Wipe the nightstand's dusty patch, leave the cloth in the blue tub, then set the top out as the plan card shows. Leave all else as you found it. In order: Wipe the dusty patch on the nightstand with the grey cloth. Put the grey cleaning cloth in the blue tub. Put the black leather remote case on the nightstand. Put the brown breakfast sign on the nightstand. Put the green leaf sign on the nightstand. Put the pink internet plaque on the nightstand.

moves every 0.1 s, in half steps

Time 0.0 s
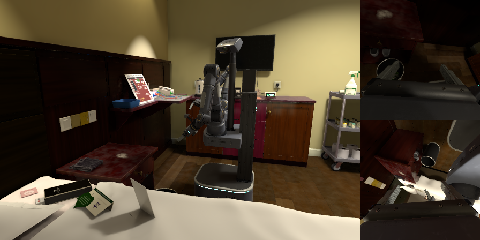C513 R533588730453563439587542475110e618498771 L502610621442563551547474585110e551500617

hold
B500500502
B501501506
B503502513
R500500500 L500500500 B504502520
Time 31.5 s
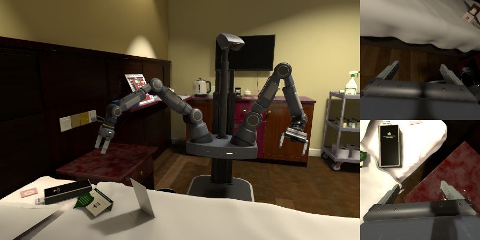C513 R388606538466591477443500582110e459523603 L655610541454563438412474539110e655500590

B548521494
B536516496
B522510497
B511504498
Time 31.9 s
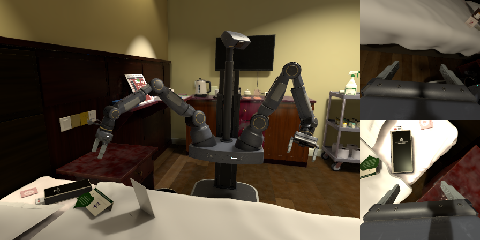C513 R390606524466591477444500583110e462523588 L657610522453563438412474540110e657500572

B512501499
B525500497
B541501495
B554502493
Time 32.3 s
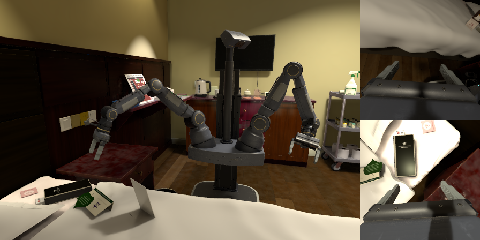C513 R387606517466591477445500583110e459523580 L654609513453563438412474541110e655500562

B559503493
B557502493
B551502494
B539501495
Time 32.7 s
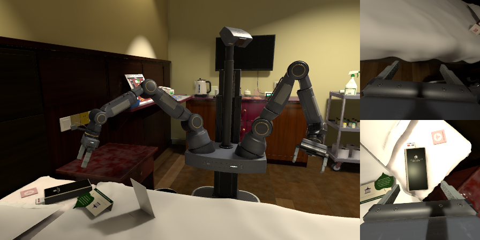C513 R380606497466591478446500584110e454523559 L646610488452564440413474543110e649500538

B524501497
hold
hold
hold
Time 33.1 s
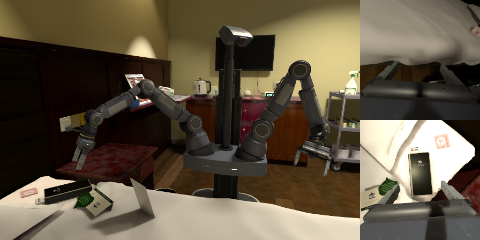C513 R378606493465591478447500585110e452523554 L645610482451563440413474543110e647500531

hold
hold
hold
hold
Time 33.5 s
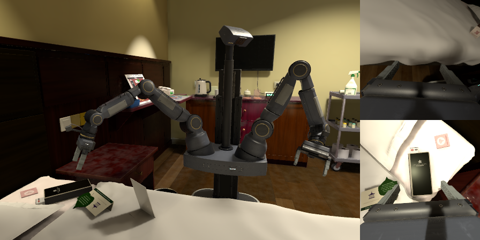C513 R378606493465591478447500585110e452523554 L645610482451563440413474543110e647500531

R493518496
R484542492
R474574485
R467590481
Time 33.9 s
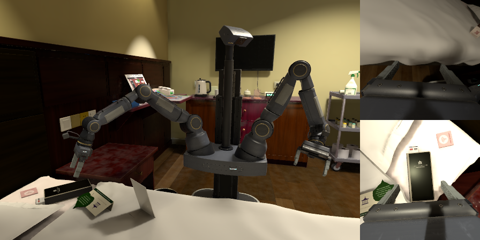C513 R374617490466591478447500585110e449529551 L645610482451563440413474543110e647500531

R467592481
R471578483
R476564486
R479556487
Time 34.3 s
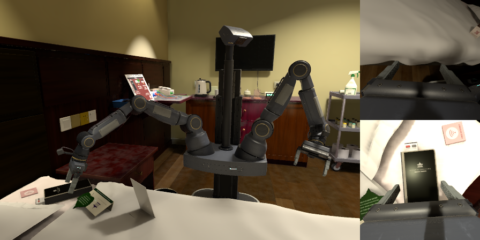C513 R368633486466591478447500585110e443543545 L645610482451563440413474543110e647500531

R484540492
R489528495
R495512497
hold
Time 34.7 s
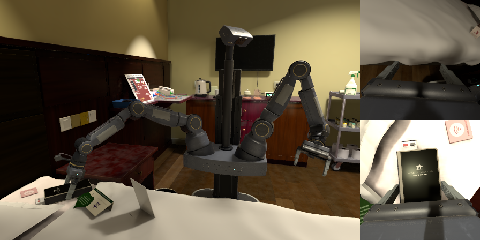C513 R366638485466591478447500585110e441550543 L645610482451563440413474543110e647500531

hold
hold
R500498500500500500460
R500498500500500500460
R502498501500500500460
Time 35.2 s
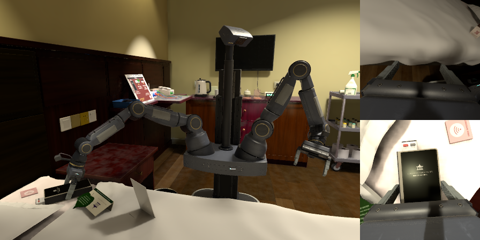C513 R366638485466591478447500585102e441550543 L645610482451563440413474543110e647500531

R502498501
R502498501500500500460
R500498500500500500490
R500494500500500500490
R502480501500500500490
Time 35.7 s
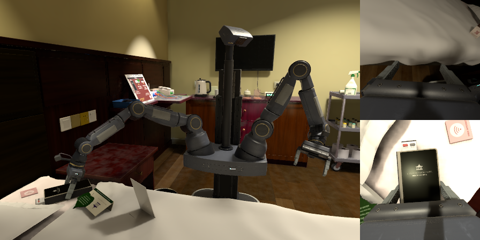C513 R366638485466591479447500585096e441550542 L644610482451563440413474543110e647500531

R501460503
R497432510
R495416518
R495422522
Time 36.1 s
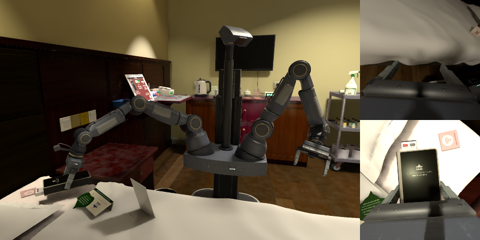C513 R365625488466591479447500585096e442544545 L644610482451563440413474543110e647500531

R496444521
R498472513
hold
hold
